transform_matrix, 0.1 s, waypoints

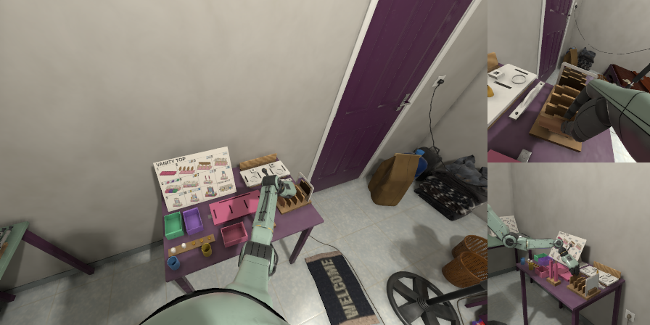R 606 -481 105, 26 0 -96, -13 -99 -3, 0, tips 19 45 148, 22 67 150, 8 53 80, -14 49 72. Base. Head -23 43. Camera 106 -34 955, 67 -29 -69, -40 -92 0
matrix: 0.956 -0.127 0.264 0.606 -0.131 -0.991 -0.004 -0.481 0.263 -0.031 -0.964 0.105; gripper: 0.000; thumb: 0.019 0.045 0.148; index: 0.022 0.067 0.150; middle: 0.008 0.053 0.080; ring: -0.014 0.049 0.072
base: 0.000 0.000 0.000
head: -0.409 0.759

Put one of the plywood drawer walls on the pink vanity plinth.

matrix: 0.959 -0.116 0.259 0.614 -0.120 -0.993 0.002 -0.463 0.257 -0.033 -0.966 0.125; thumb: 0.020 0.053 0.146; index: 0.023 0.058 0.147; middle: 0.008 0.053 0.077; ring: -0.014 0.050 0.069
head: -0.409 0.775
